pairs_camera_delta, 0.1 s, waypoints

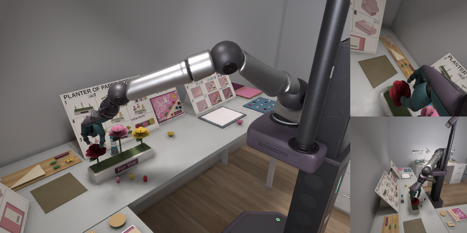R -297 98 916, -3 90 44, -94 -18 30, 25, tips 15 19 124, 15 75 126, 7 43 74, -10 40 66, -21 39 59. Base. Camera 645, -2 -90 -44

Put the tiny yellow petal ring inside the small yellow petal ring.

position x=+2 y=-44 z=-18 rotation rx=+0.6 ry=+0.2 rz=-0.3 grip=+2 thumb thumb_x=+0 thumb_y=-1 thumb_z=+0 index index_x=+0 index_y=+1 index_z=+0 middle middle_x=+0 middle_y=+0 middle_z=-1 little little_x=+0 little_y=+0 little_z=+0 | base forward=+0 left=-1 turn_left=+0.0
